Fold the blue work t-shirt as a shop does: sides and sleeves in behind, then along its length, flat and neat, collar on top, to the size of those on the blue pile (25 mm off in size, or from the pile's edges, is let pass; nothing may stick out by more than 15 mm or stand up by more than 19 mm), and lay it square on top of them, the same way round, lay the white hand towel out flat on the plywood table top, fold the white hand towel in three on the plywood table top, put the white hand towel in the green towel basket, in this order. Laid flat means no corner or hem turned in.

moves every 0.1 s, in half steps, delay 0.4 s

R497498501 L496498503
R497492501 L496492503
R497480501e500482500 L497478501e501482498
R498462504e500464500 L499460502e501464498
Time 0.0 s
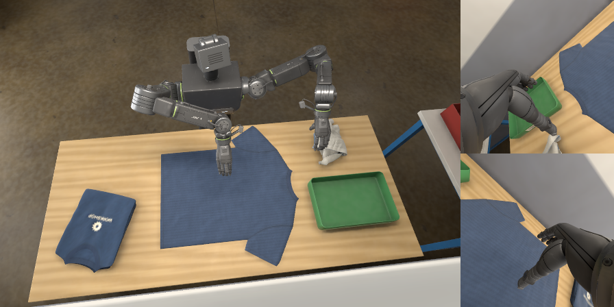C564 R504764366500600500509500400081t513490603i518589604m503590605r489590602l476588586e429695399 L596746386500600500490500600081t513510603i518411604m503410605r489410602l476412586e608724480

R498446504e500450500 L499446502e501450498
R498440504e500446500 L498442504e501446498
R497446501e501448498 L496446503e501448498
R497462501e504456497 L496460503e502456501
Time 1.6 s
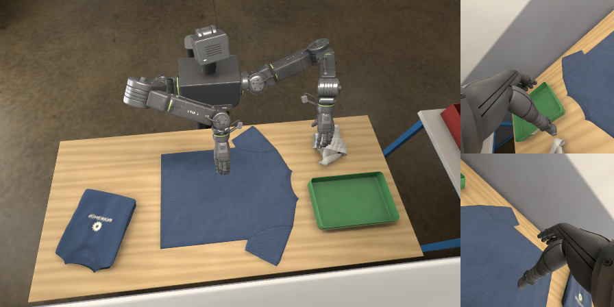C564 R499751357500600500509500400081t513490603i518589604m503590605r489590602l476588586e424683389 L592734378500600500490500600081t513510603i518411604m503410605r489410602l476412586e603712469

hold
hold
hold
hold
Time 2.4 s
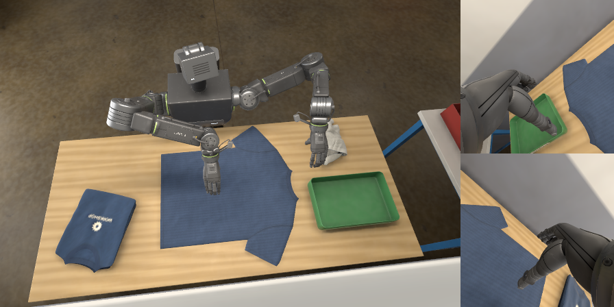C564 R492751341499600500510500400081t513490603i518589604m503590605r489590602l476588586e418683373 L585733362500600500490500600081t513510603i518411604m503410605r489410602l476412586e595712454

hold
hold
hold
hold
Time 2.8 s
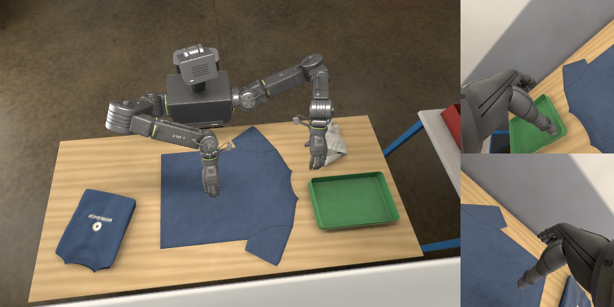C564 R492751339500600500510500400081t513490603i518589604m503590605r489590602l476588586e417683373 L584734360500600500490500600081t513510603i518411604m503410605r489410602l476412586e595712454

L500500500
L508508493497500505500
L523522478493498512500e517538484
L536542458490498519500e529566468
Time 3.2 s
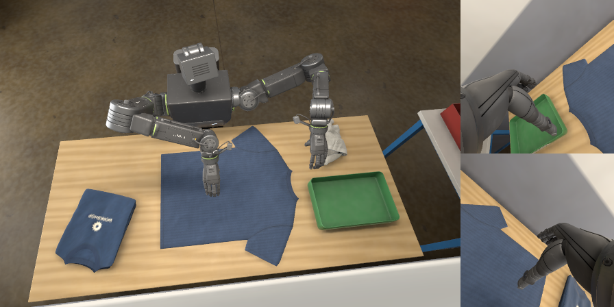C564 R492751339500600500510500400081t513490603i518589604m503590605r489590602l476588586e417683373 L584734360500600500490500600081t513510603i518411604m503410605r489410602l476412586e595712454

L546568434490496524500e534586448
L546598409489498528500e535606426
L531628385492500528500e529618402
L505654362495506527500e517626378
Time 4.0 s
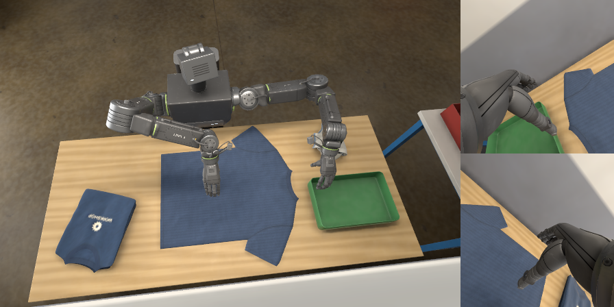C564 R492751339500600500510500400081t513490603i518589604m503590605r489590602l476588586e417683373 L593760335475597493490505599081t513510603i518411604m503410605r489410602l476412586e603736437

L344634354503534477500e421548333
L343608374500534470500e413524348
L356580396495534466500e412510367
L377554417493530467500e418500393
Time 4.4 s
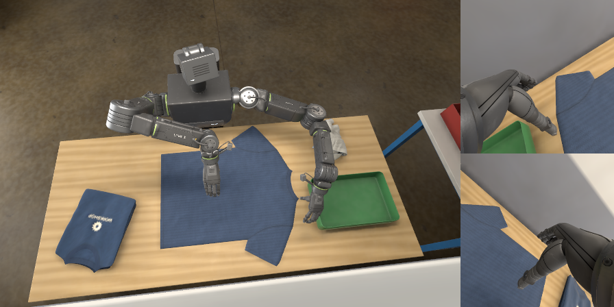C564 R492751339500600500510500400081t513490603i518589604m503590605r489590602l476588586e417682373 L579786311473596499501502600081t513510603i518411604m503410605r489410602l476412586e597752409

L404534438493524471500e431494421
L434518458493516478500
L462508478496510486500
hold
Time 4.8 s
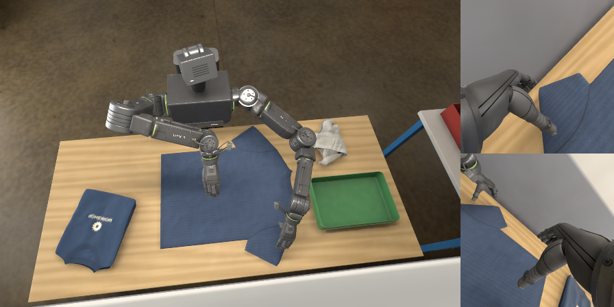C564 R492751339500600500510500400081t513490603i518589604m503590605r489590602l476588586e417682373 L553803290492600502523500597081t513510603i518411604m503410605r489410602l476412586e583756386

hold
hold
hold
hold
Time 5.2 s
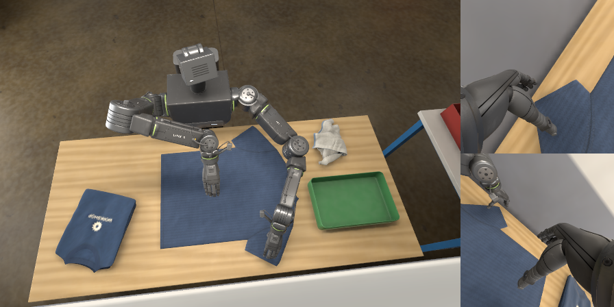C564 R492751339500600500510500400081t513490603i518589604m503590605r489590602l476588586e418682373 L547805286500600500529500596081t513510603i518411604m503410605r489410602l476412586e577755379

hold
L495496504
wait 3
R496502500 Lm500501500r500501500
R477520488t500506501i500494501m500494500r500494500l500496502 L497502501t500494501i500506501m500506500r500506500l500504502
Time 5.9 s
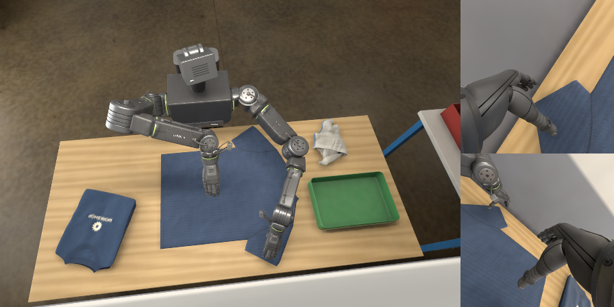C564 R492751339500600500510500400081t513490603i518589604m503590605r489590602l476588586e418682373 L547804286500600500529500596081t513510603i518411604m503410605r489410602l476412586e577755379

R458542473t500511501i500489501m500488500r500488500l500491504 L498508499t500489501i500511501m500512500r500512500l500509504
R441560462t500511501i500487501m500488500r500488500 L497512496t500488501i500513501m500512500r500512500
R437566457t500512500i500489500m500488500r500489500l500495503 L496512495500502500500t500488500i500511500m500512500r500512500l500505503
R435566456t500511500i500489500m500488500r500488500l501493502 L496512495t500488500i500511500m500512500r500512500l501507502
R437566457t500512500i500490500m500488500r500488500l501489502e462534478 L497512496t500488500i500510500m500512500r500512500l501511502
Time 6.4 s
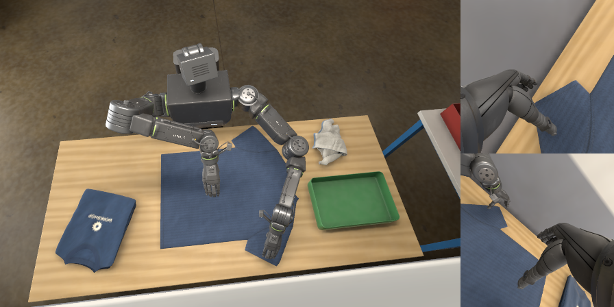C564 R489754337500600500510500400075t513495604i518582606m503584605r490584602l476583588e415684372 L547805286500600500529500596075t513505604i518418605m503417605r490416602l476417588e577755379

R437566457t500505500i500499500m500499500r500494500 L497512496t500495500i500502500m500501500r500505500
R437566457t501517498i500492499m500496499r500496500l500493500 L497512496498502499500t501483497i500508499m500504499r500504500l500507500
R437566457t500502500i500497500m500497500e450560471 L498514495t500498500i500503500m500503500
R435568456t500506499i500494499e443570470 L497514496t500493499i500506499
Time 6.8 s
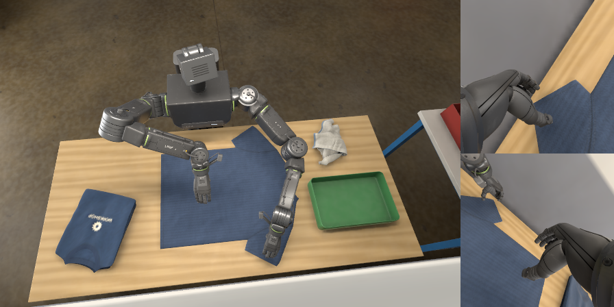C564 R479765330500600500510500400046t513509605i518568606m503568605r490568602l477573591e408690367 L547807285500600500529500596045t513490605i518432606m503432605r490432602l477427591e575756378

R435568456t500496500i500501500e436582471 L497514496t499505501i500499500
R435566456t500497500i500501500e436590475 L497512496500502500500i500499500
R435566456e437588482 L497512496
R437566457e448580488 L497512496
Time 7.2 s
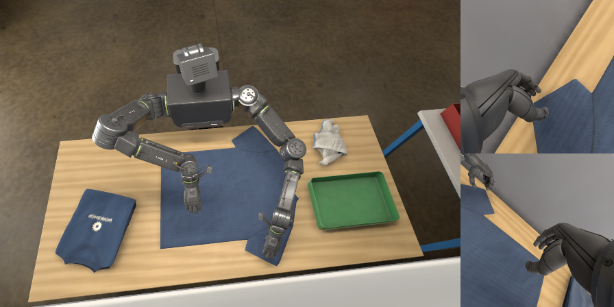C564 R468777322500600501510501400033t513518604i518563605m503565605r490565602l477566591e400698363 L547810284500600500530500595033t513482604i518437605m503436605r490436602l477434591e574757378

R437568457e451576494 L498512495
R438568456e456574497 L498512495500502500500
R436568455e462572500 L498514495
R436566455e461570504 L497514496
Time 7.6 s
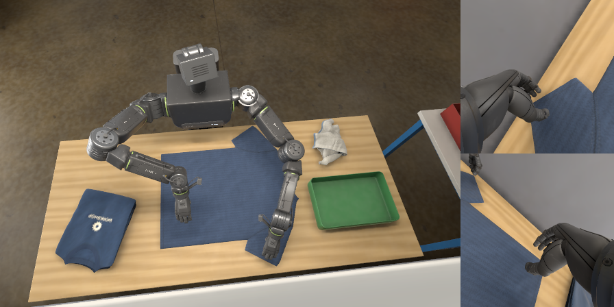C564 R459787315500600501510501400036t513515604i518564605m503564605r490565602l477566591e389712360 L546812283500600500531500595036t512485604i518436605m503436605r490436602l477434591e572758377

R437566457 L499514497
R437566457 L499512497
R437566457 L499512497498502499500
R437566457 L497512496
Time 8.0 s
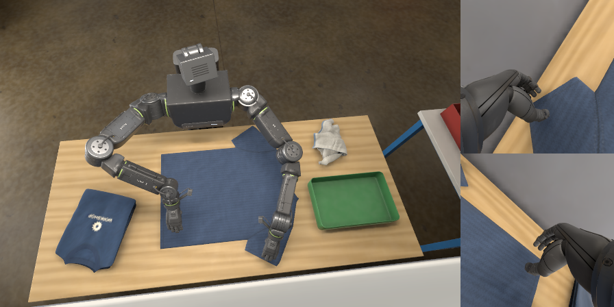C564 R447800306500600501510501400036t513515604i518564605m503564605r490565602l477566591e382724360 L546815281500600500532500595036t512485605i518436605m503436605r490436602l477434591e570760375

R437566457e486556504 L498512495
R440562459 L498512495
R458544473
R478522486
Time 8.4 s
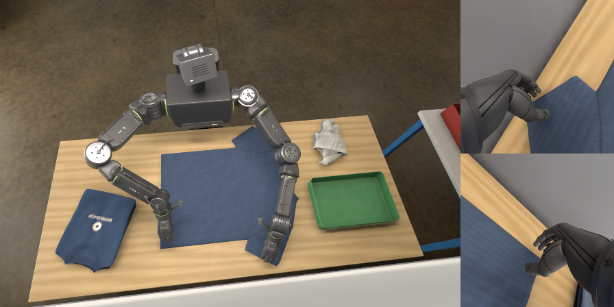C564 R438810300500600501510501400036t513515604i518564605m503564605r490565602l477566591e379732361 L546817281500600500533500595036t512485605i518436605m503436605r490436602l477434591e568761375

hold
hold
hold
hold
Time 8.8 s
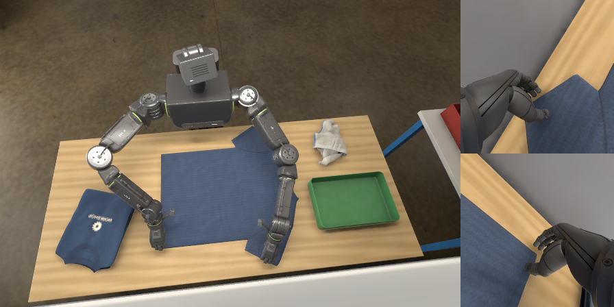C564 R429819293500600501510501400036t513515604i518564605m503564605r490564602l477566591e377739362 L546819279500600500533500594036t512485605i518436605m503436605r490436602l477434591e567762374

hold
R501498503
hold
L500498504
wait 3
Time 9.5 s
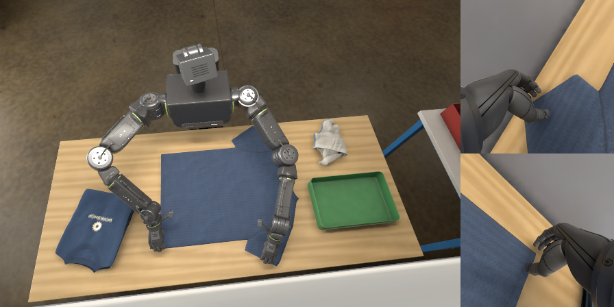C564 R429819293500600500510500400036t513515604i518564605m503564605r490564602l477566591e377739362 L546819280500600499533500594036t512485605i518436605m503436605r490436602l477434591e567762374

R501508503 L499508502
R503516504 L499518502
R504524505 L499526502
R505526503 L501526503
R504524502 L500522504
R501520503 L500518504
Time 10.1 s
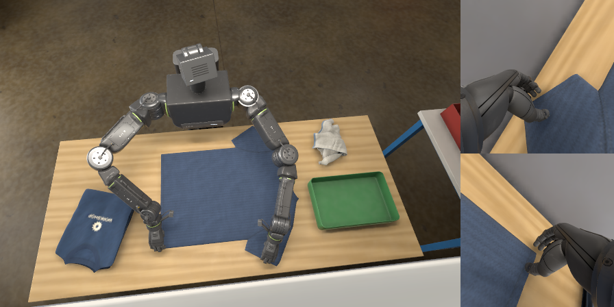C564 R429821293500600500510500400036t513515604i518564605m503564605r490564602l477566591e378740361 L546821280500600500533500594036t512485605i518436605m503436605r490436602l477434591e566762374

R499514502 L498514504
R499512502 L498512504
R501508503 L501508503
R501504503 L501504503
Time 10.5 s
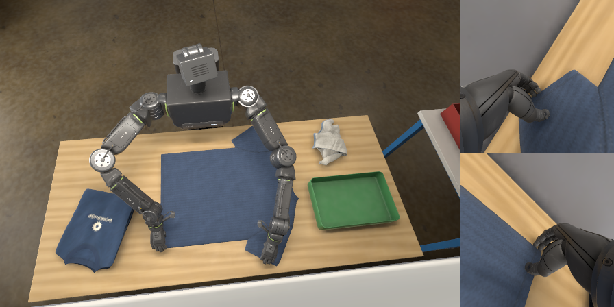C564 R430825293500600500510500400036t513515604i518564605m503564605r490564602l477566591e379742361 L546825280500600500533500594036t512485605i518436605m503436605r490436602l477434591e565764373

hold
hold
hold
hold
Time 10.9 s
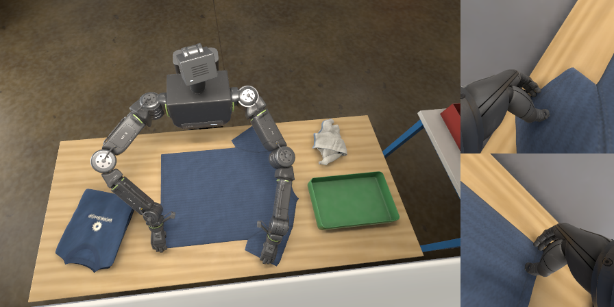C564 R430827293500600500510500400036t513515604i518564605m503564605r490564602l477566591e379744361 L546826280500600499533501594036t512485605i518436605m503436605r490436602l477434591e564765373

Rt500500501
Lt501500500
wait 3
Rm500499500
Rt500499500 Lt500501500
hold
Rt500506500i500495500m500495500r500495500l500494500 L500500504t500495500i500505500m500505500r500505500l500506500
R500502504 L501500507
R500502509i500495500m500495500r500495500l500494500 L502502510m500505500r500505500l500506500
R500502509t500507499i500495500m500495500r500495500l500495500 L502502510t500495500i500505500m500505500r500505500l500505500
R498502508t500507499i500495500m500495500r500495500l500495500 L502502508m500505500r500505500l500505500
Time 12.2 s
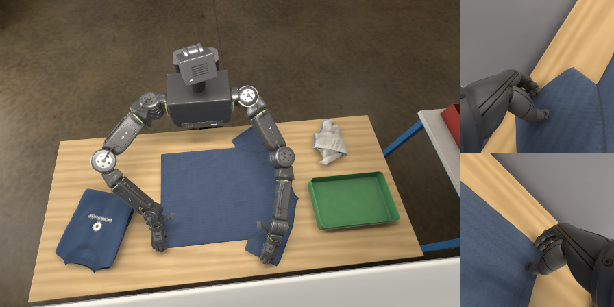C564 R430826293500600500510500400035t513515605i518564605m503563605r490564602l477566591e379744361 L546826280500600499533501594036t513485604i518437605m503437605r490436602l477434591e564765373

R498502508i500495500m500495500r500495500l500495500 L502500508t500496500i500505500m500505500r500505500l500505500
R498502508t500504500i500495500m500495500r500494500l500495500 L502502510t500495500i500505500m500505500r500505500l500505500
R498502508t500504500i500495500m500495500r500495500l500495500 L503502511t500495500i500505500m500505500r500505500l500505500
R497502510t500504500i500495500m500495500r500494500l500496500 L503502511t500495500i500505500m500505500r500505500l500504500
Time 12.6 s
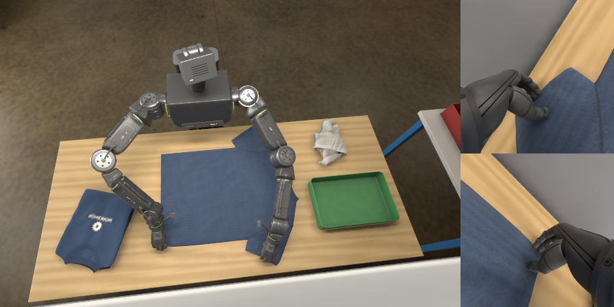C564 R430826294500600500510500400023t512521605i518557605m503556605r490557602l477558591e379744361 L546826281500600499533501594024t513480605i518443605m504443605r490443602l477442591e565765374

R497502510t500505500i500495500m500495500r500494500l500496500 L503502511t500494500i500505500m500505500r500505500l500504500
R499502511t500505500i500494500m500495500r500494500l500496500 L502502510t500494500i500505500m500505500r500505500l500504500
R500502509t500505500i500494500m500495500r500494500l500495500 L502502510t500494500i500506500m500505500r500506500l500505500
R500502509t500505500i500494500m500494500r500494500l500495500 L502502508t500494500i500506500m500505500r500506500l500505500
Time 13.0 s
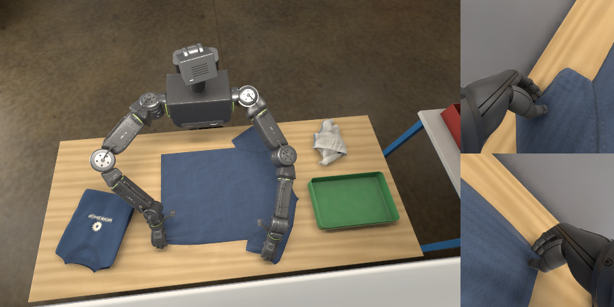C564 R430826295500600500510500400012t512526605i518551605m503550605r490551602l477552591e378744361 L547826282500600499533501594014t513475605i518448605m504449605r490449602l477448591e567765375

R499502506t500506500i500493499m500494500r500494499l500495500 Lt500493499i500507499m500506500r500506500l500505500
Rt500507499i500492497m500493499l500495500 L502502505t500492499i500508498m500506499r500505499l500505500
Rt501511497m500496498l501496500 Lt500493499i500504499m500503499l501504500
Rt503527488i498485493m501492495r500499500 Lt502479493i499511496m500506497
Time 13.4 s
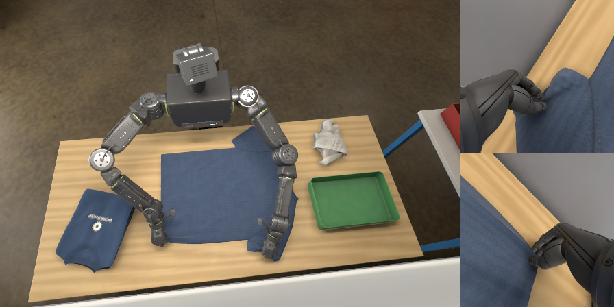C564 R429826297500600500510500400003t512530605i518546606m503545606r489543603l476546592e377744362 L547826283500600499533501594003t512470605i518454606m504455606r489457603l476454592e568765376

Rt505539478i496478489m501488493 Lt505465482i497519491m501510494r500501500
Rt506542474i496475487m501487492 Lt507457473i496525487m501514492
Li496524487
Rt507540475
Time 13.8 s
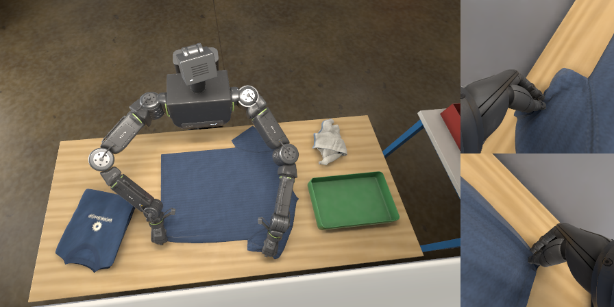C564 R429826297500600500510500400001t512530606i519544606m503543607r489539602l477541592e377744362 L547826283500600499533501594000t512469606i518456606m503457606r489461602l477459592e568765376

hold
hold
hold
hold
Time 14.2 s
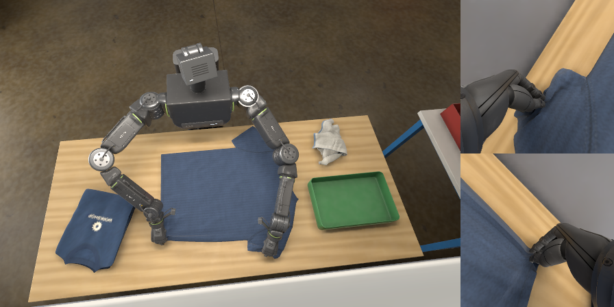C564 R430826297500600500510500400000t511532605i519542606m505543606r489538602l477540592e377744362 L547826283500600499533501594000t512466605i519456606m504457606r489462602l477460592e568765376

R499492502498500499500 L500480504
R498482504e497486501 L501458507500498500500
R497472505496500500500 L499438511497496501500e530466507
R498468508 L499432515497494501500e534462513
R499470511496500500500 L498432521497494501500e533468515
R499472511496500500500 L498436526497494501500e532472517
R498474512496500500500 L498438529e532476521
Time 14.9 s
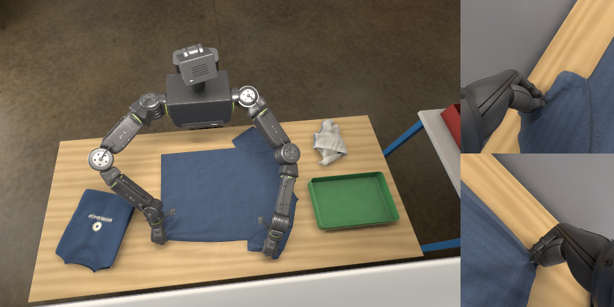C564 R429824297500600499510499400000t511532605i519542606m505543606r489538602l477540592e376742363 L547820284500600499532501595000t512466605i519456606m504457606r489462602l477460592e571763377

R499474515496500500500 L498440533499496502500
R498474517 L496440537499496502500
R499476520496500500500 L496444541497494501500
R498478521 L496448546497494501500
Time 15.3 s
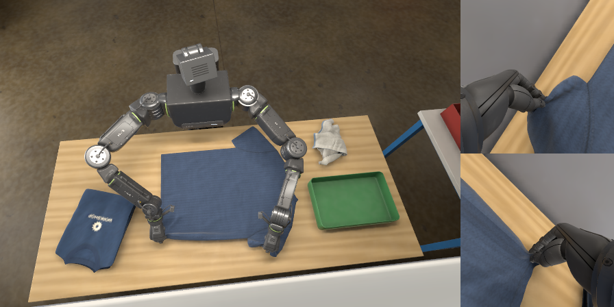C564 R429820298501600497510497401000t511532605i519542606m505543606r489538602l477540592e374740364 L547810287500600497529503596000t512466605i519456606m504457606r489462602l477460592e578757381

R498478521496500500500 L496450550497494501500
R499480524 L495452552
R498480526496500498500 L495456556499496502500
R498482526496500498500 L496460559499494502500
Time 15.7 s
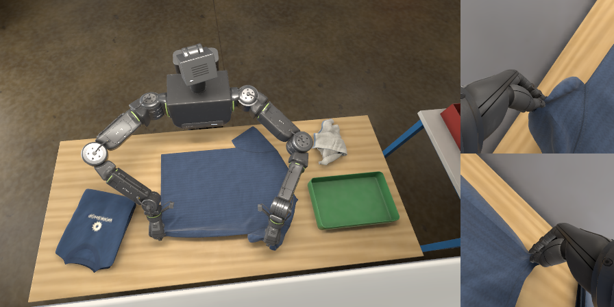C564 R429815302501600494510494401000t511532605i519542606m505543606r489538602l477540592e371739367 L546800294499600496525504597000t512466605i519456606m504457606r489462602l477460592e584754386

R496484525496500500500 L496466559497494501500
R499490520 L495476543
hold
hold
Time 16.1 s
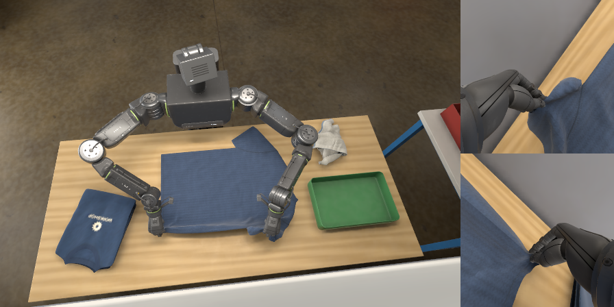C564 R429812305501600492510492401000t511532605i519542606m505543606r489538602l477540592e368738369 L546793303499600494522506597000t512466605i519456606m504457606r489462602l477460592e589751393

hold
hold
hold
hold
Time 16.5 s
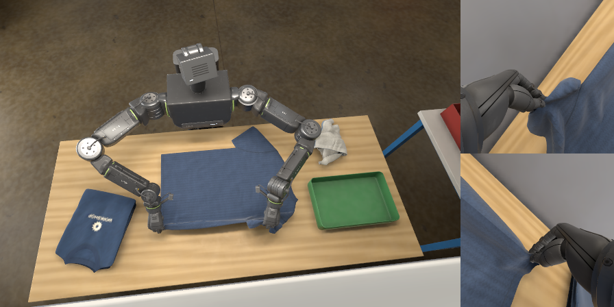C564 R428811307501600491510491401000t511532605i519542606m505543606r489538602l477540592e367738371 L545791307499600493521507597000t512466605i519456606m504457606r489462602l477460592e592750396

hold
R496498503 L501498503
hold
L501498503
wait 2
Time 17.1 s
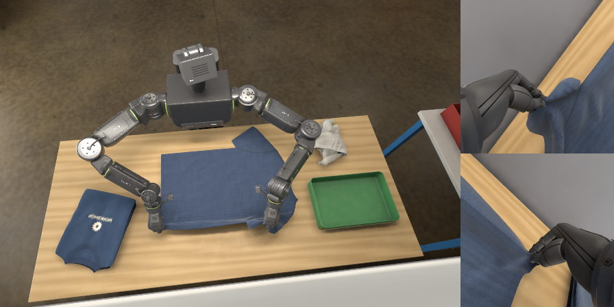C564 R429811307501600491510491401000t511532605i519542606m505543606r489538602l477540592e366738371 L545791307499600494521506597000t512466605i519456606m504457606r489462602l477460592e592750396

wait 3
R499496511498500499500 L499490524500498500500
R499492520 L496482546499496502500
R498490529496500498500 L494478562497496501500
R497490532496500500500 L495480570497496501500
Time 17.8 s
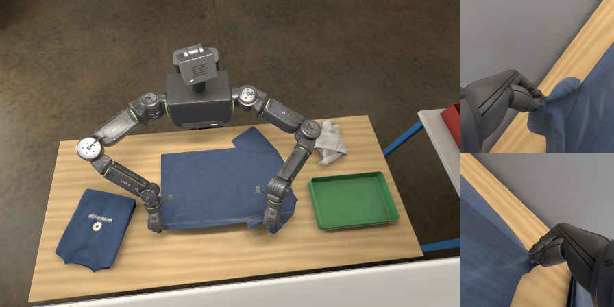C564 R428811307501600491510491401000t511532605i519542606m505543606r489538602l477540592e366738371 L545791307499600494521506597000t512466605i519456606m504457606r489462602l477460592e592750396

R497492532496500500500 L494484571497494501500e523484546
R497494532496500500500e488500514 L492488570
R496496529e489498512 L491494572497494501500
R497498530496500500500 L493498573
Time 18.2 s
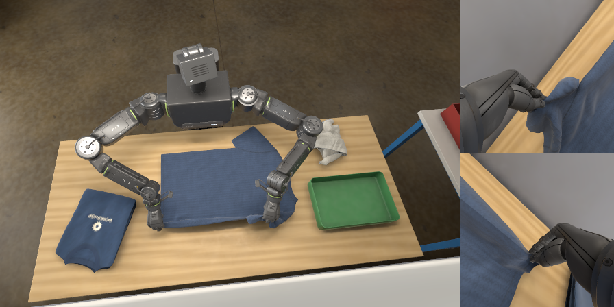C564 R428810311501599489510489401000t511532605i519542606m505543606r489538602l477540592e364738373 L545788316499600492519508598000t512466605i519456606m504457606r489462602l477460592e595749403

R497500532 L493502573497494501500
R497502532496500500500 L494506571
R497504532 L492510570499494502500
R496504529496500498500 L492512566
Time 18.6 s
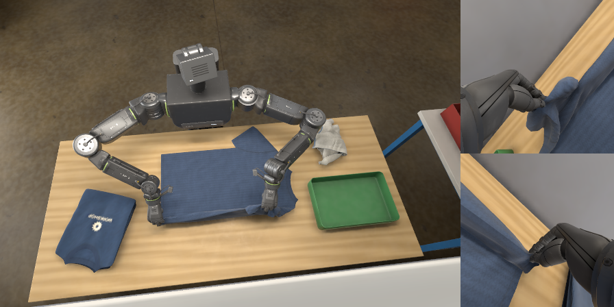C564 R428809315501599487510487401000t511532605i519542606m505543606r489538602l477540592e362738376 L544787327499600490516510598000t512466605i519456606m504457606r489462602l477460592e599746411

R498502521 L495510547500496500500
L498506526
hold
hold
